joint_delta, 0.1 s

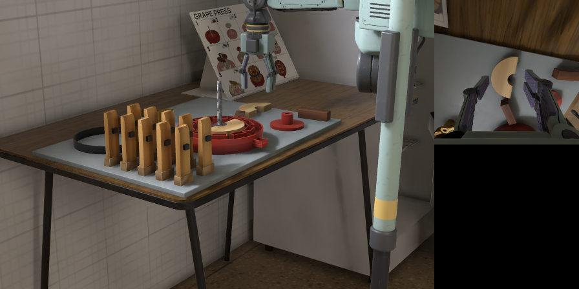R joints 60 108 -95 87 -71 87 94, 765 -149 91, -1 1 -100, -93 -38 0, 68. Torso joints 571. Camera -679 1269 554, 72 -63 -30, -66 -75 -1

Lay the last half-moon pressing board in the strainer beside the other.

R496493482483492485557500
